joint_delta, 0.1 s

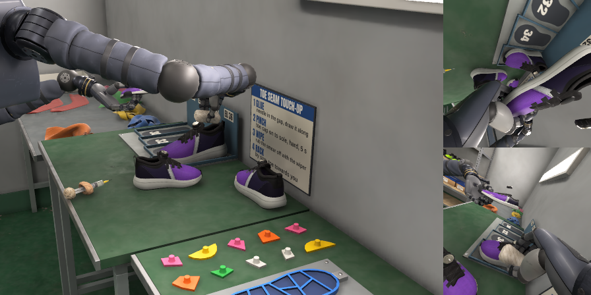R joints 48 67 -56 79 132 -60 -67, 539 -337 1068, 3 37 -93, 51 79 33, 32, tips 16 22 125, 21 69 125, 4 69 125, -12 68 122, -28 66 109. L joints 13 14 -37 113 -130 46 -23, 481 -95 1114, 44 -83 35, -8 35 93, 20, tips 14 -29 123, 22 -65 125, 3 -62 125, -12 -58 120, -28 -88 110. Torso joints 845. Base. Camera -666 -1238 1504, 77 54 -34, 57 -82 0

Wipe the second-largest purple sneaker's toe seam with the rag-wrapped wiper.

R497508526554540486516486t500529491i500484495m501492498r501495499l500500500 L500500500501498500500485t497474490i499517494m501512495r501504498l500500500 B500500500
